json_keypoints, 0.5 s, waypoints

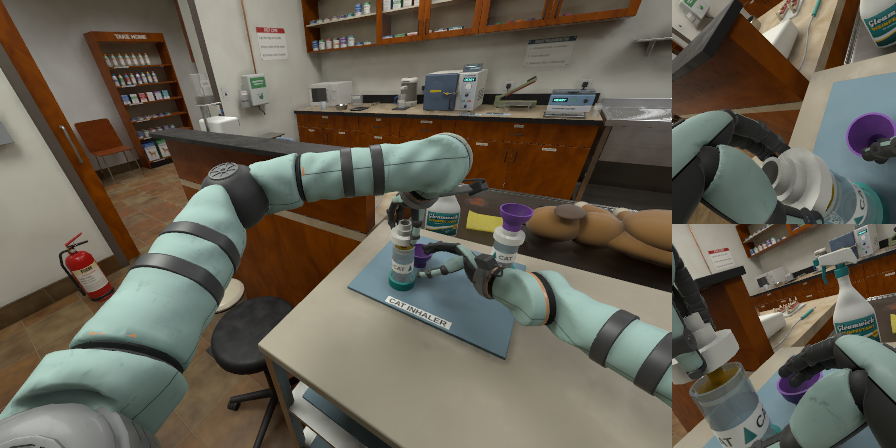R 597 178 81, -16 91 -38, 98 20 6, 66, tips 13 0 105, 18 78 106, 3 79 105. L 587 222 142, 0 0 -100, -61 -79 0, 49, tips 12 -10 105, 19 -71 105, 4 -71 106. Base. Camera 138 53 448, 68 52 -51, 57 -82 -7
{"right": {"points": [615.7, 68.0, 126.3, 554.4, 169.0, 78.3, 638.6, 186.1, 83.8], "thumb": [12.7, 0.0, 104.7], "index": [17.7, 78.5, 105.8], "middle": [3.5, 79.1, 105.5]}, "left": {"points": [587.0, 221.7, 262.0, 566.2, 194.7, 141.9, 608.0, 249.0, 142.0], "thumb": [12.4, -9.7, 104.6], "index": [18.6, -71.0, 105.4], "middle": [3.7, -70.6, 105.6]}, "base": [0.0, 0.0, 0.000]}

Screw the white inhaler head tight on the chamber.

{"right": {"points": [608.7, 109.7, 108.6, 549.9, 211.0, 60.4, 629.2, 227.1, 65.7], "thumb": [12.7, 3.0, 104.4], "index": [17.7, 76.1, 105.2], "middle": [3.5, 75.8, 105.5]}, "left": {"points": [587.8, 221.2, 235.9, 570.6, 200.8, 115.9, 603.6, 242.9, 116.0], "thumb": [13.3, -34.8, 99.6], "index": [17.2, -55.4, 103.6], "middle": [4.5, -59.4, 103.6]}, "base": [0.0, 0.4, 0.000]}
